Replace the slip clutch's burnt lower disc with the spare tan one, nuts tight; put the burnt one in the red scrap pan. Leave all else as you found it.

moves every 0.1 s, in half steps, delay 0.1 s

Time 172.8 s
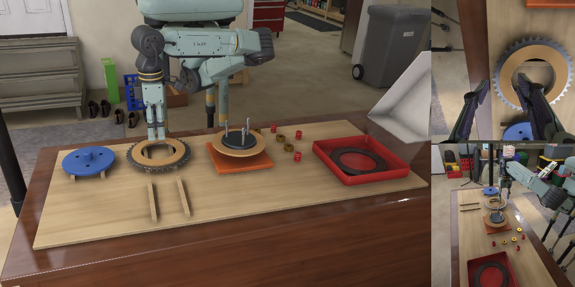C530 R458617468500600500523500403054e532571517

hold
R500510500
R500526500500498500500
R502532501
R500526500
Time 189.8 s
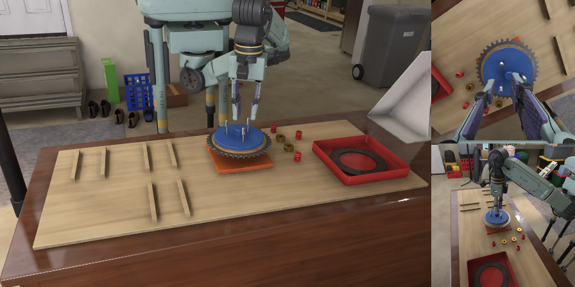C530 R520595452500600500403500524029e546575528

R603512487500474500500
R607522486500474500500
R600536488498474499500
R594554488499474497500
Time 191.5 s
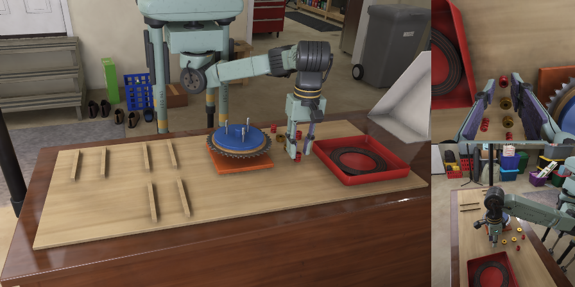C530 R555621448500600500401500485029e557587534

R500514500500500500484
R500508500
hold
hold
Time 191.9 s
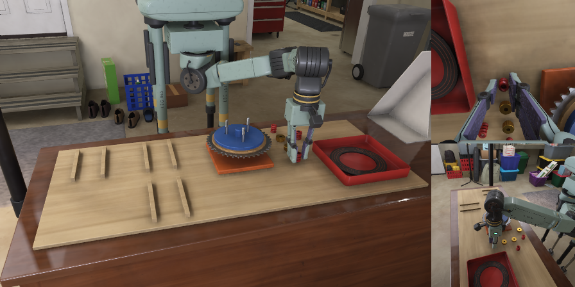C530 R555623448500600500401500485018e558588535

hold
hold
R500500500500500500494
hold
hold
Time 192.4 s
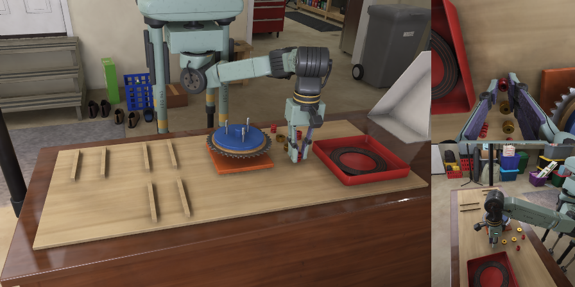C530 R555623448500600500401500485017e558588535

hold
hold
R500476500
R498450499500498500500
R490418499500488500500
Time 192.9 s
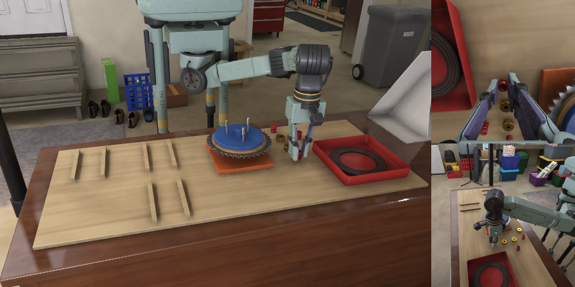C530 R556620448500600500401500485017e557588534

R475400498500478500500
R451398497500472500500
R424412494500472500500
R402436491501472498500
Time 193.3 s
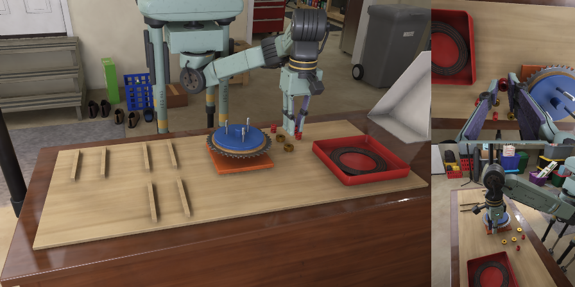C530 R548601447500600500405500470017e550578531

R390458490502472501500
R390478490502472501500
R400492491500476500500
R428510494499482502500
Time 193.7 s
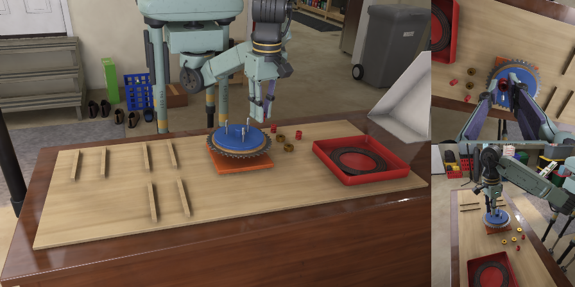C530 R526593445501600500413501451017e541571525

R459520497499488502500
R485516500
hold
R500500500
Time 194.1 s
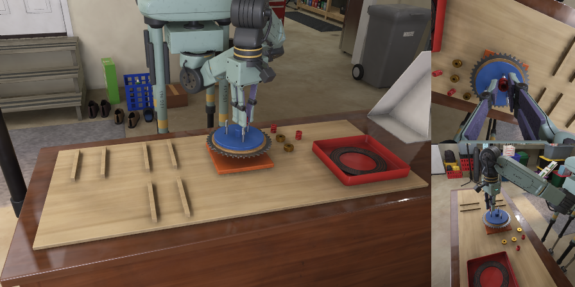C530 R518595445500600500417500445017e540571524

hold
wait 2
R500506500
R500516500
R500526500
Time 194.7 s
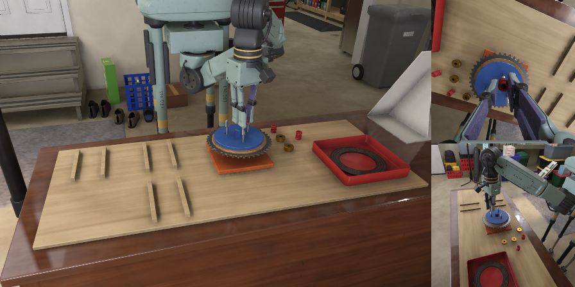C530 R518596445500600500416500445017e540571524

R500534500
R500538500
R500538500
R500528500
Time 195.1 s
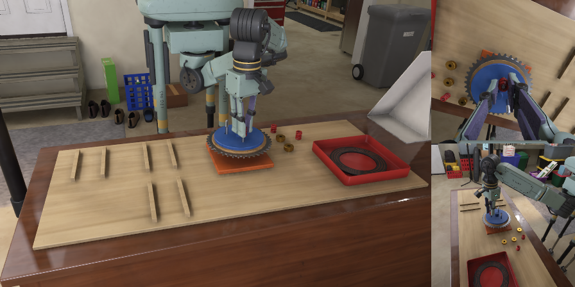C530 R518603444500600500417500445017e543574525

R500518500
hold
hold
hold
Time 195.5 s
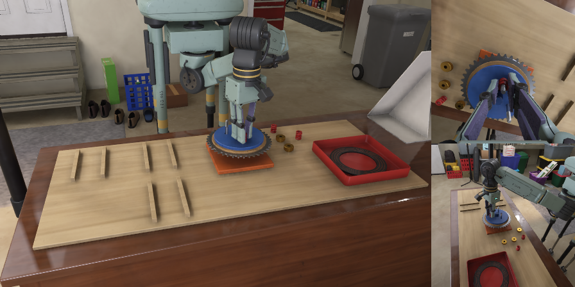C530 R518607445500600500416500445017e545576525

R500500500500498500511
hold
R500500500500500500500
hold
hold
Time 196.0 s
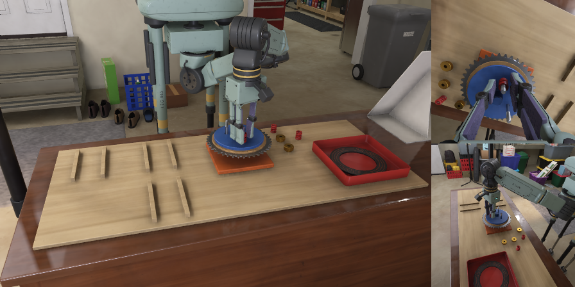C530 R518607445500600500417500444029e545576525

hold
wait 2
R500486500
R500470500
R500458500
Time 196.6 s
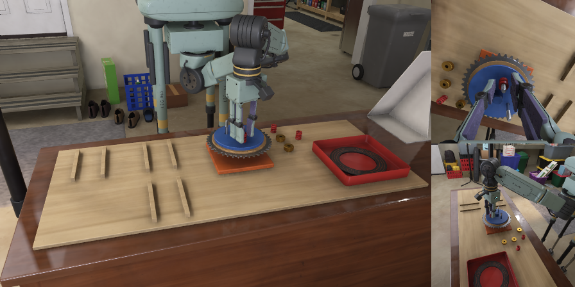C530 R518605444500600500417500445028e544576525

R501456503500502500500
R510462516500510500500
R522470536500520500500e519496525
R544484567500532500500
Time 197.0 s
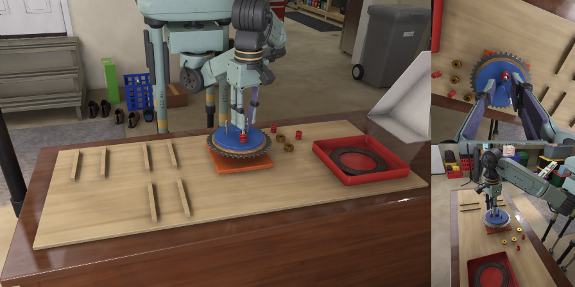C530 R519596447500600500414500449028e542572525

R560498589500542500500
R569510604500548500500
R567518606502550501500
R567530606502552501500e559526603
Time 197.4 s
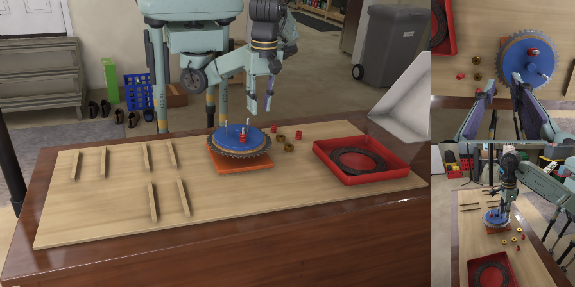C530 R531596466500600499403500477028e554574541

R564544601502552501500e550524611
R555564585502548501500e539522607
R542578566502544501500e531532586
R525576540502536501500e519526559
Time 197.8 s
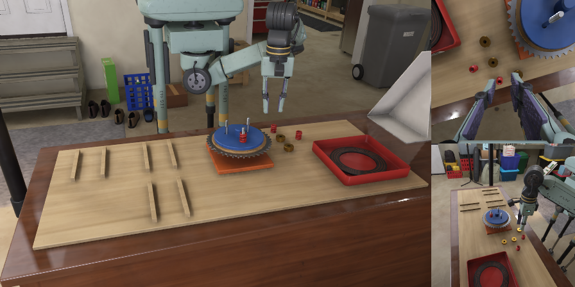C530 R543607485500600499401500513028e565580563

R510554516502524501500e507508532
R503530505503514499500e500496513
hold
R500502500500500500500
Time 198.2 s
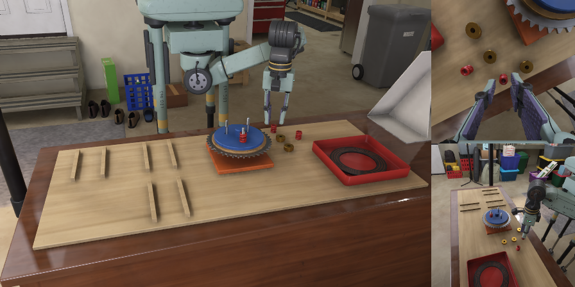C530 R545617489500600500404500529028e567583572

R500500500
hold
R500508500
R500518500
R500526500
